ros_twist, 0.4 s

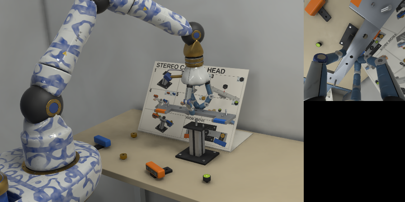R 520 -203 174, 4 0 -100, 100 3 4, 26, tips 0 -31 146, 6 14 141, -7 14 141. Base. Camera -533 -855 603, 74 60 -30, 61 -79 -7

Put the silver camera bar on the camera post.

twist: {linear: {x: 0.002, y: -0.008, z: -0.018}, angular: {x: 0.01, y: 0.00, z: -0.05}}
gripper: {position: 0.011}
thumb: {thumb_x: 0.000, thumb_y: 0.000, thumb_z: 0.000}
index: {index_x: 0.000, index_y: 0.000, index_z: 0.000}
middle: {middle_x: 0.000, middle_y: 0.000, middle_z: 0.000}
cmd_vel: {linear: {x: 0.000, y: 0.000}, angular: {z: 0.000}}
